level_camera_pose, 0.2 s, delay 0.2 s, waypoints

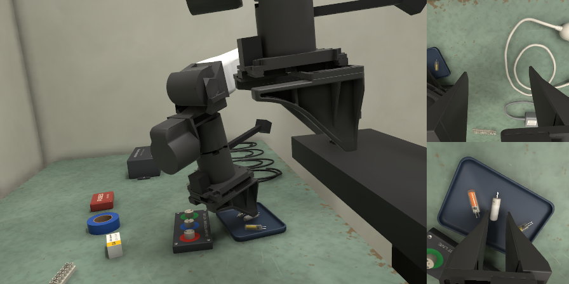R 41 261 617, 16 98 13, 62 0 -78, 22. L 125 85 392, 5 100 5, 9 4 -100, 75. Camera 290, -2 21 98, 100 9 0
R510565404516598513562500422022 L531521348505600505509504400075

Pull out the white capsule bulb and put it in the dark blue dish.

R510558407517598514562500422022 L531521348505600504509503400075
